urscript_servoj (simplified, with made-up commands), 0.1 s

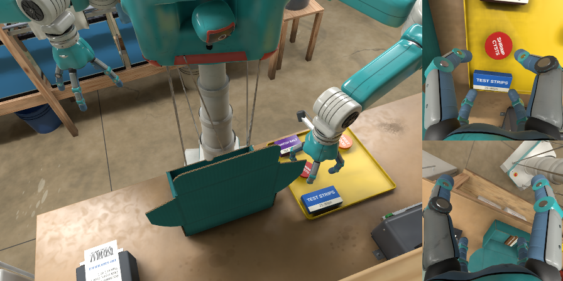R joints 65 82 -40 137 -72 99 162, 297 -294 279, 0 0 -100, 0 100 0, 126, tips 0 -73 123, 72 0 123, 0 72 123, -72 0 123. L joints 70 59 -79 104 -96 75 -143, 445 257 91, 0 -1 -100, -93 37 0, 81, tips 0 48 123, 46 0 124, 0 -46 123, -46 0 123. Torso joints 550. Base. Camera 838 28 753, -59 -4 -80, 2 100 -7
right: servoj([1.1288, 1.4385, -0.7055, 2.3943, -1.2517, 1.7271, 2.8268])
right: rq_move(0)
right: set_thumb([0.000, -0.073, 0.123])
right: set_index([0.072, 0.000, 0.123])
right: set_middle([0.000, 0.072, 0.123])
right: set_ring([-0.072, 0.000, 0.123])
left: servoj([1.2266, 1.0357, -1.3861, 1.8121, -1.6787, 1.3139, -2.4903])
left: rq_move(92)
left: set_thumb([0.000, 0.048, 0.123])
left: set_index([0.046, 0.000, 0.124])
left: set_middle([0.000, -0.046, 0.123])
left: set_ring([-0.046, 0.000, 0.123])
set_torso([0.550])
set_base([0.000, 0.000, 0.0000])

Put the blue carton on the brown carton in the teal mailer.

right: servoj([1.1294, 1.4392, -0.7050, 2.3962, -1.2509, 1.7271, 2.8281])
left: servoj([1.2156, 0.9668, -1.3884, 1.5800, -1.6600, 1.2986, -2.6440])
left: rq_move(87)
left: set_thumb([0.000, 0.049, 0.123])
left: set_index([0.048, 0.000, 0.124])
left: set_middle([0.000, -0.048, 0.123])
left: set_ring([-0.049, 0.000, 0.123])
set_base([0.000, 0.000, 0.0005])
